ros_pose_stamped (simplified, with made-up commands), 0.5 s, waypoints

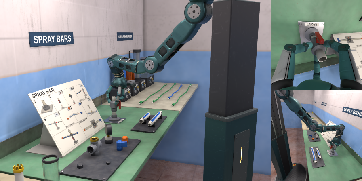R 553 157 113, -4 31 -95, -11 95 31, 38, tips 0 -22 150, 25 14 151, -27 16 152. Base. Camera -782 1040 504, 77 -60 -20, -62 -79 -1
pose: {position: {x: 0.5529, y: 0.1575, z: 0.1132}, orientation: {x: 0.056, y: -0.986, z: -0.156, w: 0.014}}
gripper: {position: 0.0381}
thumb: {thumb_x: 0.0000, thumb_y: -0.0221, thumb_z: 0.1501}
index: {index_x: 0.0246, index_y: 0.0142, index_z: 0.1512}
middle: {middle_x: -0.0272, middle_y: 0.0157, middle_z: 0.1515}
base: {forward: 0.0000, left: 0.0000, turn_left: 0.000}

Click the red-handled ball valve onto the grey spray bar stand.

pose: {position: {x: 0.5522, y: 0.1580, z: 0.1018}, orientation: {x: 0.056, y: -0.986, z: -0.156, w: 0.013}}
gripper: {position: 0.0225}
thumb: {thumb_x: -0.0010, thumb_y: -0.0201, thumb_z: 0.1490}
index: {index_x: -0.0124, index_y: 0.0052, index_z: 0.1302}
middle: {middle_x: 0.0128, middle_y: 0.0067, middle_z: 0.1295}
